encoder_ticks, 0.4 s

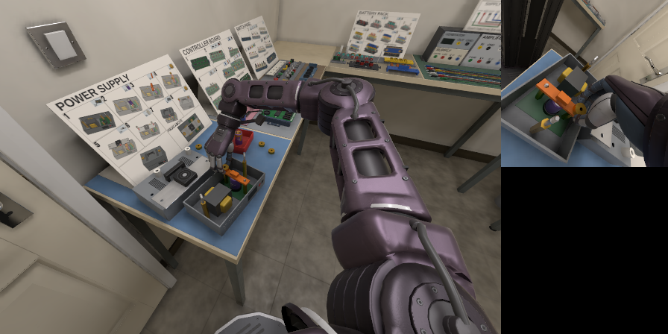R joints 101 44 -111 75 139 -80 -96, 494 -177 84, 0 0 -100, -46 89 0, 19, tips 12 22 105, 21 54 106, 6 54 106, -8 34 55, -18 33 50. Torso joints 600. Base. Head -31 46. Camera 121 -44 482, 60 -36 -72, -51 -86 0
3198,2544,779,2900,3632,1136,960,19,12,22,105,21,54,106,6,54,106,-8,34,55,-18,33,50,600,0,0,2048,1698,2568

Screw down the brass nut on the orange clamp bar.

3240,2609,734,3007,3622,1301,1149,2,14,41,100,19,48,103,5,46,103,-8,34,52,-18,33,48,601,0,0,2048,1698,2568
